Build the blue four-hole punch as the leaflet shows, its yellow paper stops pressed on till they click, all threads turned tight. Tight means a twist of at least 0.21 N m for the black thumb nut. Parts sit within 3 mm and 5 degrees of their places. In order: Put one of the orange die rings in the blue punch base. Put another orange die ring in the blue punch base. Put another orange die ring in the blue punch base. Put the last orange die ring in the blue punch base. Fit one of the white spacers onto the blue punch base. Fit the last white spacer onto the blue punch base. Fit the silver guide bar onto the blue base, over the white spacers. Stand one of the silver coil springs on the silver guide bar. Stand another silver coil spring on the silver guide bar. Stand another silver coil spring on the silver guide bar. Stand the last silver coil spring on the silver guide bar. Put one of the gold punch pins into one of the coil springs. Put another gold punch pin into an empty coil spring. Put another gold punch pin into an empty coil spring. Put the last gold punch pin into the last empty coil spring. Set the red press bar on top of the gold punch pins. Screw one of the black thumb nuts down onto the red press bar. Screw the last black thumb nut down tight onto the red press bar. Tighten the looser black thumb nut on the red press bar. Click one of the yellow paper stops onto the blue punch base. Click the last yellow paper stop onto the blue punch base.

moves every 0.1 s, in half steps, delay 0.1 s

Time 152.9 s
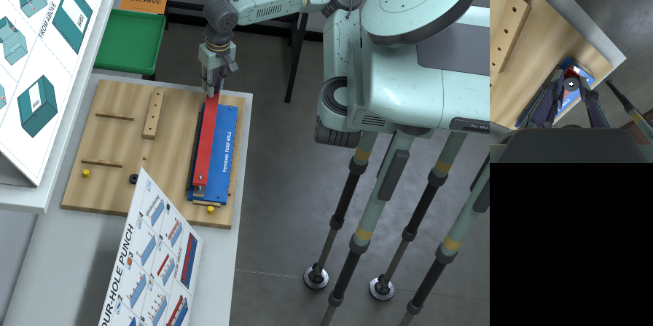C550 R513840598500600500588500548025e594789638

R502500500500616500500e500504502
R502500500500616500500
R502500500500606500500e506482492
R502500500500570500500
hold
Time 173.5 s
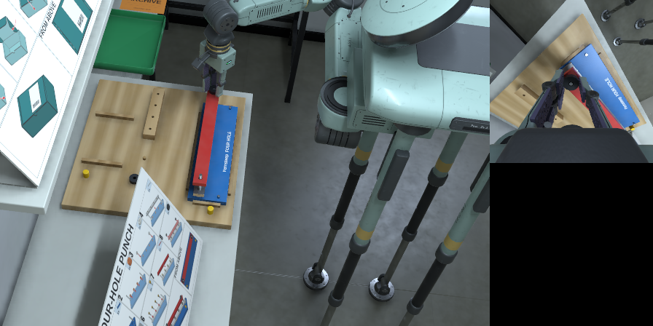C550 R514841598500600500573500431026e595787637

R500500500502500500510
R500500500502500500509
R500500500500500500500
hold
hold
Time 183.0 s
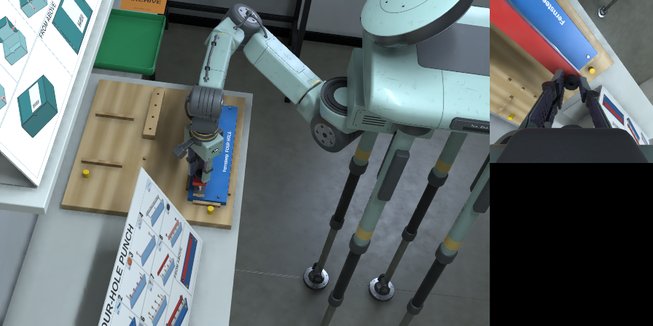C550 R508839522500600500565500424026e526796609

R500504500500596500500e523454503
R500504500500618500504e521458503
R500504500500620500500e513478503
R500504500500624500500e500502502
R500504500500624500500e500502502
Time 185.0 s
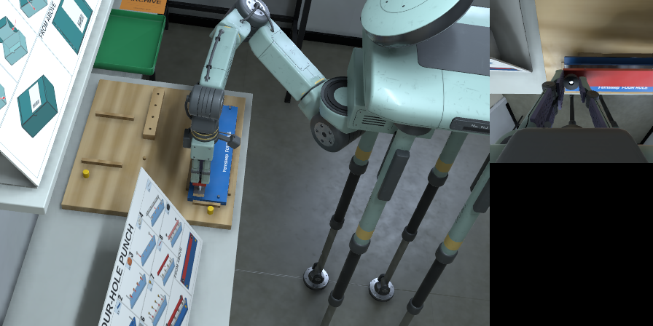C550 R508840522500600500518500598025e530789609

R500500500500622500500e498504500
R500500500500622500500e502496500
R500500500500614500500
R500500500502574500500
R500500500502528500500
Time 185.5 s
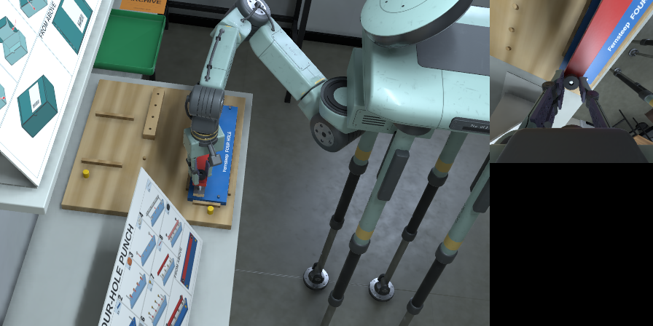C550 R508840522500600500595500531025e531786609

hold
hold
R500500500500498500510
hold
R500500500500500500500
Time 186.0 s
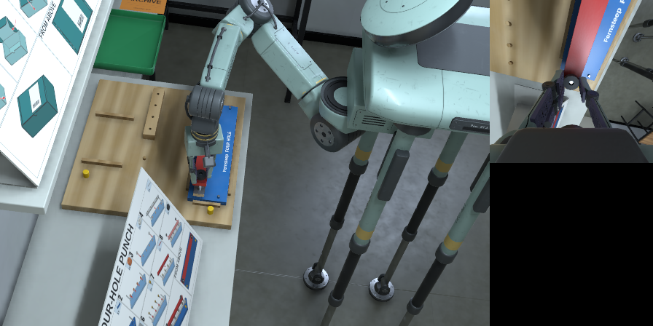C550 R508840522500600500598500520025e532785609

hold
R500500500500492500500
R500500502500452500500
R500500502500410500500
R500500500500386500500
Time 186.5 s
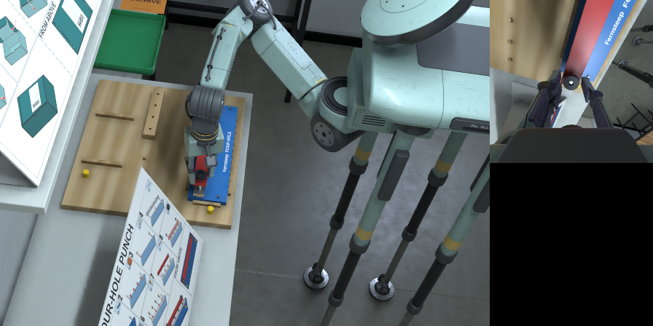C550 R508840522500600500597500525036e531787609

R500502500500380500500e473556498
R500500500500378500500e487526497
R500500500502380500500e491514496
R500500500502382500500e497498495
R498502500500382500500e500500500
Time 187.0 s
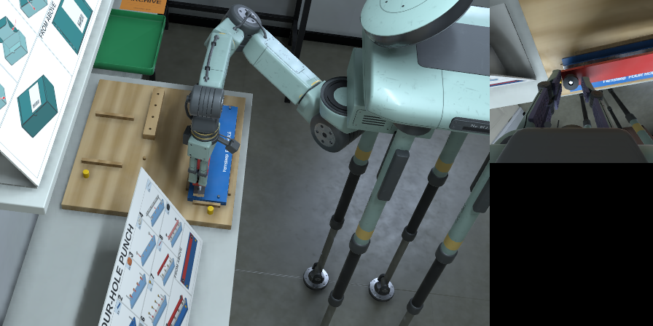C550 R508840522500600500518500598036e526798609

R498500500500382500500e502496502
R500500500500380500500e502496500
R500500498500380500500e498502498
R500500500500378500500e500500500
R500500500500380500500e498504498
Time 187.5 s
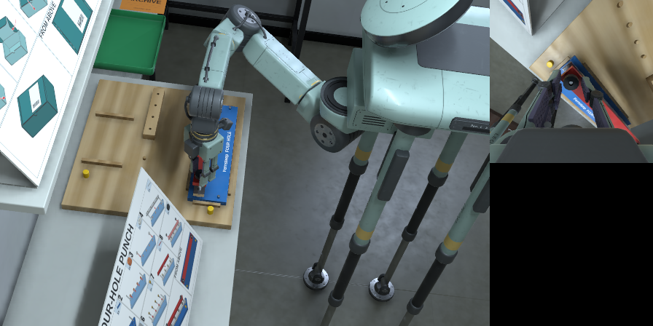C550 R508840522500600500423500564036e526797609

R500500500500382500500e502496500
R500500498500380500500e502494502
R500500500500382500500e500500500
R500500500500382500500e500498500
R500500500500378500500e498506500
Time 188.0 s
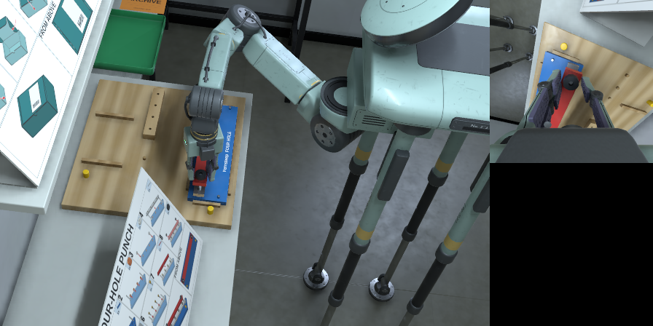C550 R508840522500600500404500472036e526797609

R500500500500380500500e502496502
R502500500500382500500e496510499
R500500500500382500500e500500502
R500502500500380500500e498506500
R500500500500380500500e500500500
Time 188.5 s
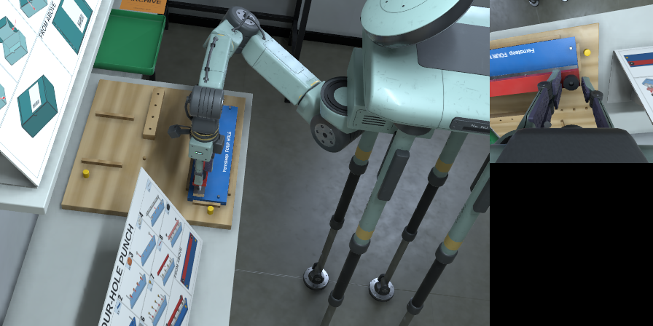C550 R508840522500600500478500402036e525798608

R502500500500378500500e502496502
R500500500500382500500e500500500
R500500500500390500486e489524496
R500500500500428500500
R500500500500470500500
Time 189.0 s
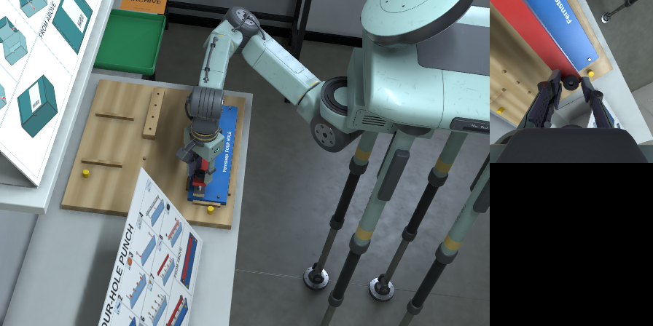C550 R508840522500600500581500442035e525800608

hold
hold
hold
R500500500500510500493
R500500500500550500504e511474504
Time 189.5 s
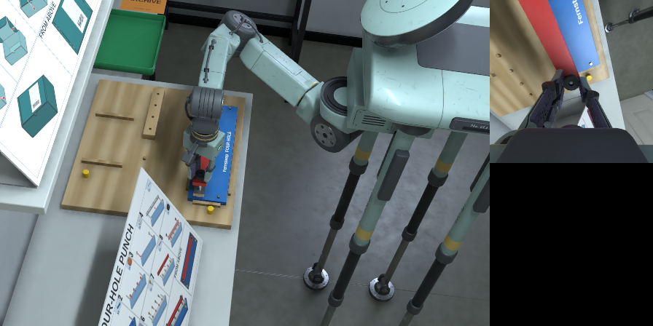C550 R508840522500600500588500453026e524801608

R500500500500592500500e522452505
R500500500500614500500
R500500500500622500500e530442504
R500500500500622500500e519464502
R500500500500622500500
